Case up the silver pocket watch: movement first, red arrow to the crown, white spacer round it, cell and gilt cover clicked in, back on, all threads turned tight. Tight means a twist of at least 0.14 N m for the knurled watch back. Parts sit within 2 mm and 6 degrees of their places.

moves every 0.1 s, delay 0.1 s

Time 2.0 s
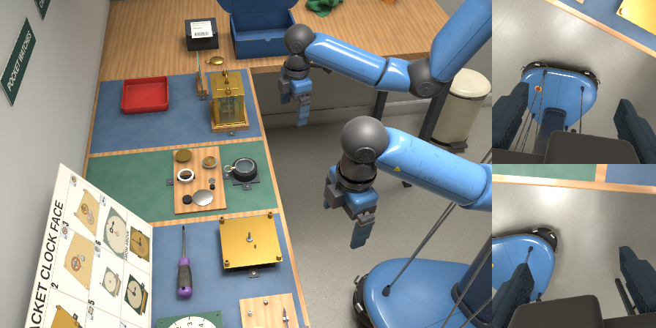C547 R530711494500600500461500592094e606667474 L547689382500600500461500592094e623655373

hold
R503500497 L503505497
R507500492 L508513492
R515499483 L517517485
R522499474 L525517477
R527499470 L530515472
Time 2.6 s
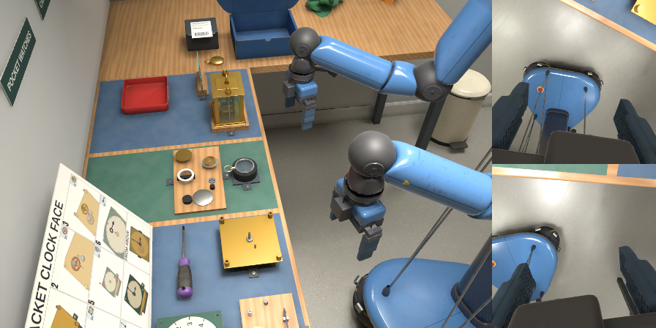C547 R536712487500600500461500592094e613669471 L554696375500600500461500592094e630660370

R528499469 L531513471
R527500469 L531511471
R526501470 L530510472
R526500471 L529509472
R526500470 L530508472
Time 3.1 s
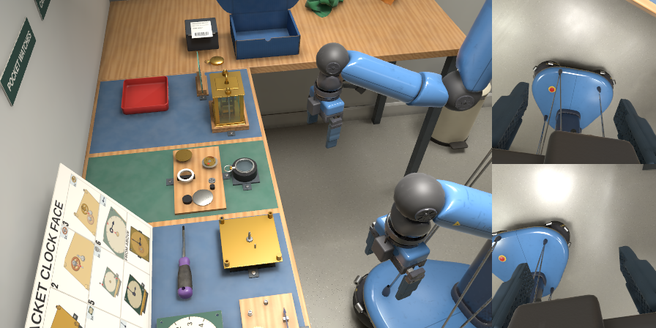C547 R551711470500600500462499592094e629671467 L570702359500600500461500592094e647667365

R526500469 L530507472
R527500469 L530507472
R523500475 L525506476
R515500483 L517504484
R507500491 L509502492
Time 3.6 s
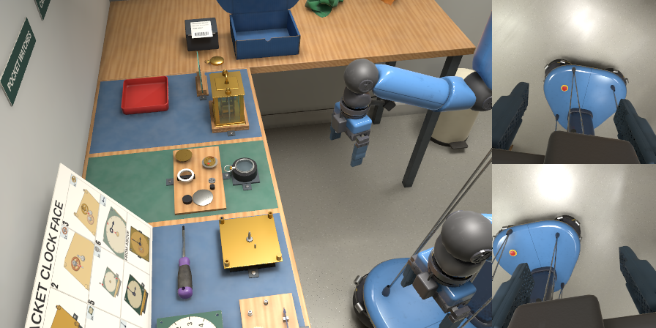C547 R563711455500600501461499592094e640671467 L584705345500600501461499592094e658670363

R502500497
L499500500
hold
R500500500
B501498498
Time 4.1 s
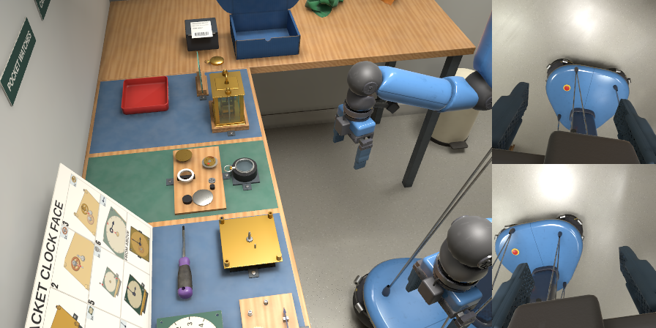C547 R564711454500600500462500592094e640671468 L585706344500600500461500592094e659670363

B505494493
B510488485
B516482477
B520477471
B524472465
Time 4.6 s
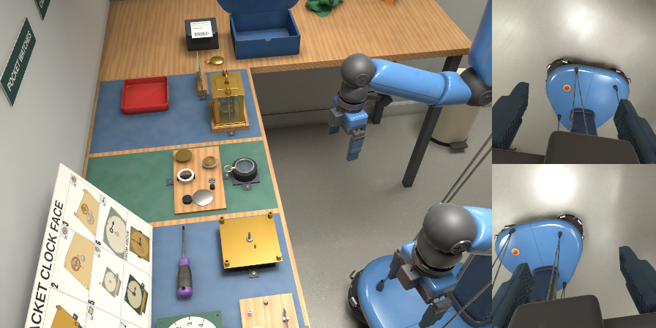C547 R558711465500600500468500595094e634671474 L571706354500600500468500595094e646670368

B527467460
B530463455
B532460451
B533458448
B535456445
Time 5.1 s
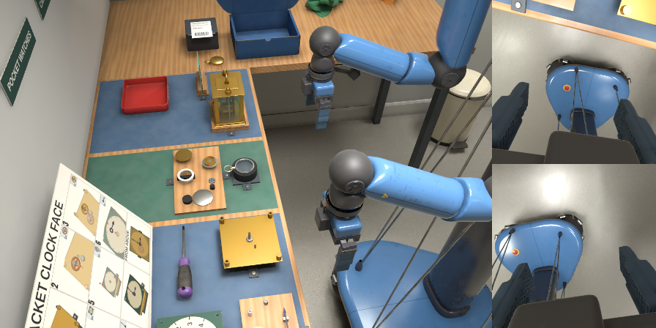C547 R545711495500600500483500599094e623671489 L541706384500600500483500599094e621670383

B536455445
B536455445
B535456446
B533458448
B531461451
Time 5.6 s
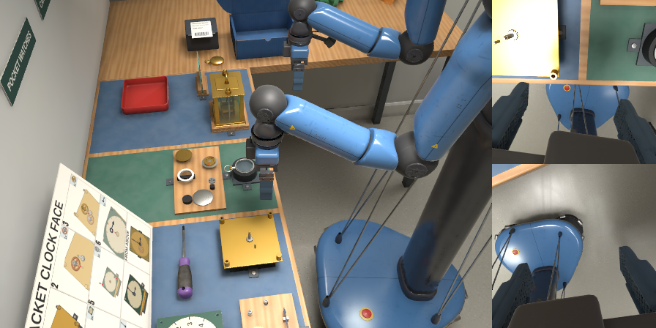C547 R535712543500600500507500600094e610671521 L505706435501600500506500600094e580670418

B529464455
B527468460
B523472465
B519477471
B515483478
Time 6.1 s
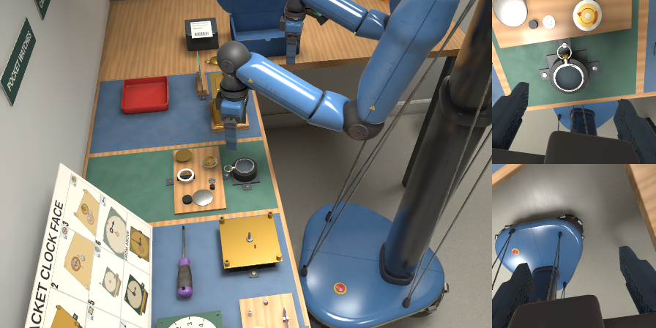C547 R535712573500600500521500598094e606671540 L489706471500600500521500598094e561670443

B510489486
B504495493
hold
hold
hold
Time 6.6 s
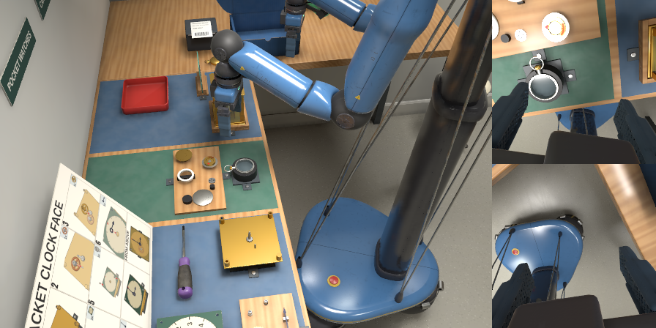C547 R536711578500600500524500597094e605671543 L488706477500600500524500597094e558670448

hold
hold
hold
hold
hold
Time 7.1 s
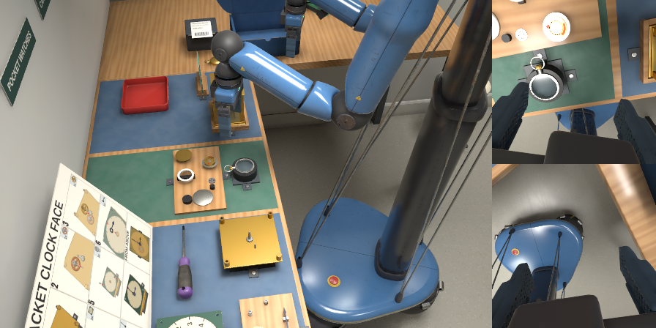C547 R536712578500600500524500597094e605671544 L487706478500600500524500597094e558670448

hold
L497505498500492500460
L491512496500482500460
L484520493500472500460
L478527491500465500500
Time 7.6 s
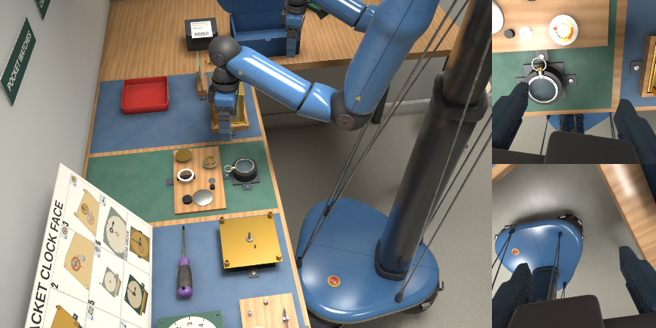C547 R536711578500600500524500597094e605671543 L484711475500600500498500600094e556670448

L475531490500462500500
L476530489500462501466
L481529491500462501500
L487526494500463501500
L492519497500471501500
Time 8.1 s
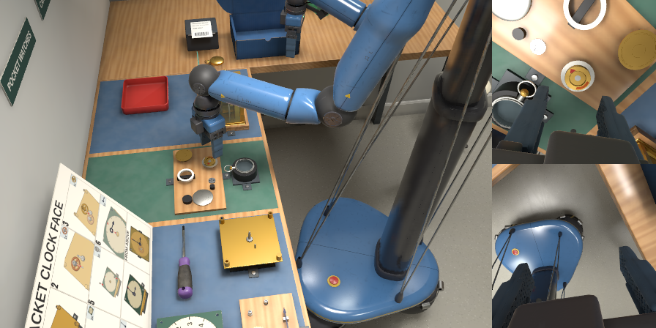C547 R536711578500600500524500597094e605671543 L472728471501600500432500573050e549668449

L497511498500481501500
L500505499500490500500
L501501500500497500500
hold
L500500500
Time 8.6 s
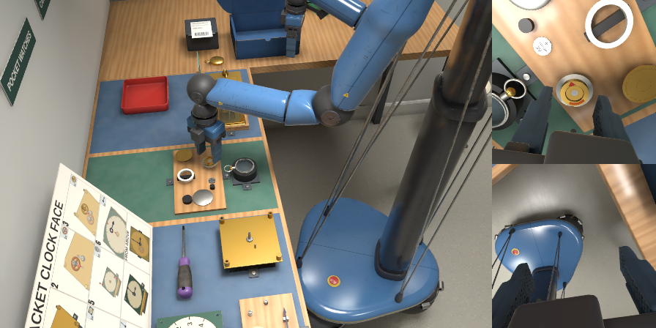C547 R536711578500600500524500597094e605671543 L471731471500600500420500559046e548668449

hold
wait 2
L500505501
L500511501
L500511500
L500509500
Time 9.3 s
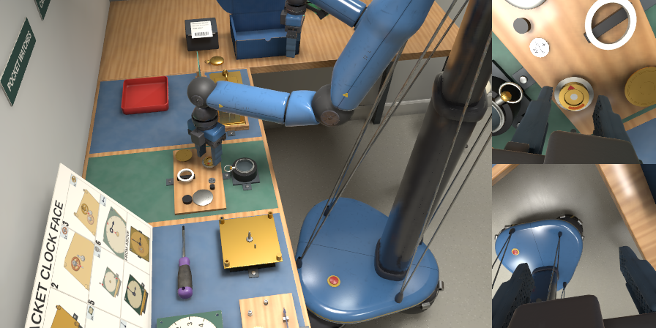C547 R536711578500600500524500597094e605671543 L471734471500600500420500560046e548667449

L500505500
hold
hold
L500500500500500500483
L500500500
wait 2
